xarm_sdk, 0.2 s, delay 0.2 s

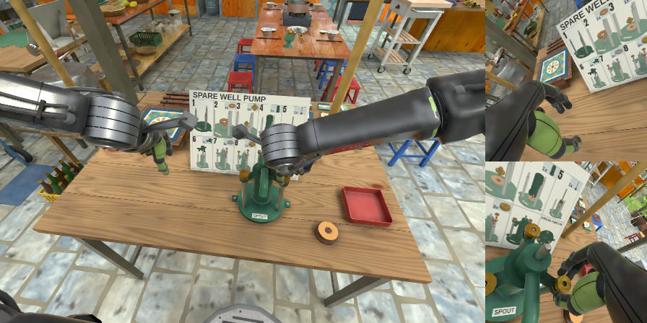R 457 -55 196, 0 -1 -100, 89 -46 0, 23, tips 15 26 125, 24 64 126, 6 65 125, -10 41 66, -21 39 60. L 414 247 257, 1 0 -100, -94 -35 -1, 46, tips 15 -16 125, 24 -77 126, 6 -77 125, -10 -40 66, -21 -39 60. Base. Camera 102 12 629, 67 9 -74, 14 -99 0
right.set_servo_cartesian([457.3, -54.5, 196.1, 180.0, 0.6, 62.5])
right.set_gripper_position(207)
right.move_thumb(15.0, 26.2, 124.8)
right.move_index(24.3, 63.8, 125.9)
right.move_middle(6.4, 65.3, 125.2)
right.move_ring(-10.0, 40.6, 66.3)
right.move_little(-21.5, 38.7, 59.9)
left.set_servo_cartesian([414.5, 246.9, 257.5, -179.3, -0.4, -69.6])
left.set_gripper_position(404)
left.move_thumb(15.1, -16.4, 124.6)
left.move_index(23.6, -76.6, 125.8)
left.move_middle(6.0, -77.5, 125.2)
left.move_ring(-9.8, -40.1, 66.1)
left.move_little(-21.3, -39.1, 59.8)
base.move(0.0, 0.0, 0.0)

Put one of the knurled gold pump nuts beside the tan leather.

right.set_servo_cartesian([457.8, -54.6, 197.3, 180.2, 0.5, 69.8])
right.set_gripper_position(50)
right.move_thumb(16.9, 48.4, 118.0)
right.move_index(22.2, 51.8, 121.8)
right.move_middle(5.4, 55.6, 121.5)
right.move_ring(-10.0, 40.6, 63.3)
right.move_little(-20.5, 38.7, 56.9)
left.set_servo_cartesian([414.4, 247.0, 257.4, -179.3, -0.4, -69.6])
left.set_gripper_position(407)
left.move_thumb(15.3, -16.2, 124.6)
left.move_index(23.6, -76.8, 125.8)
left.move_middle(6.0, -77.6, 125.2)
left.move_ring(-9.9, -40.5, 66.0)
left.move_little(-21.0, -39.5, 59.6)
base.move(-0.1, 0.1, 0.0)
